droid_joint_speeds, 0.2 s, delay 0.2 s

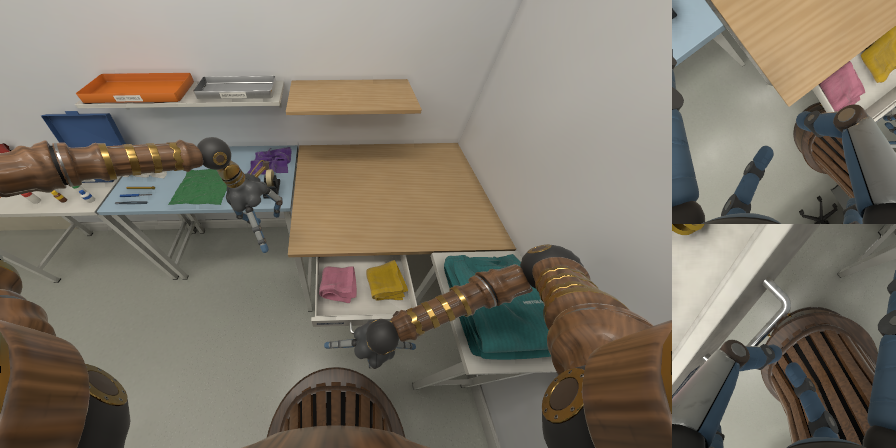R joints 44 62 -147 126 23 -74 -69, 303 -117 712, 12 0 -99, -99 1 -12, 15, tips 0 -17 179, 146 0 158, 0 17 179, -146 0 157. L joints 55 93 -110 106 -84 57 -32, 662 244 988, 4 -25 -97, 19 -95 26, 50, tips 0 35 179, 146 0 157, -1 -35 179, -146 0 157. Torso joints 421. Base. Head 0 52. Camera 112 1 1659, 61 0 -79, 0 -100 0

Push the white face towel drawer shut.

[0.00, 0.00, 0.01, 0.00, 0.01, 0.00, -0.01, 0.92, 0.000, 0.000, 0.000, 0.000, 0.000, 0.000, 0.000, 0.000, 0.000, 0.000, 0.000, 0.000, 0.00, 0.00, 0.00, 0.00, 0.00, 0.00, 0.00, 0.74, 0.000, 0.000, 0.000, 0.000, 0.000, 0.000, 0.000, 0.000, 0.000, 0.000, 0.000, 0.000, -0.001, 0.000, 0.000, 0.00, 0.00, 0.00]
